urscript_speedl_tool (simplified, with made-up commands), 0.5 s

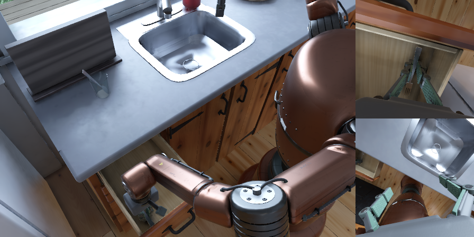R 138 472 850, 0 100 0, 11 0 99, 138. L -113 963 324, -1 100 -1, -80 -1 -60, 13. Camera 1693, 0 79 62, 100 0 0

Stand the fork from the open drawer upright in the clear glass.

right: speedl(in_tool([0.000, 0.000, 0.000, 0.00, 0.00, 0.00]), a=5)
right: rq_move(0)
left: speedl(in_tool([-0.001, -0.017, -0.208, -0.32, 0.20, 0.55]), a=5)
left: rq_move(254)
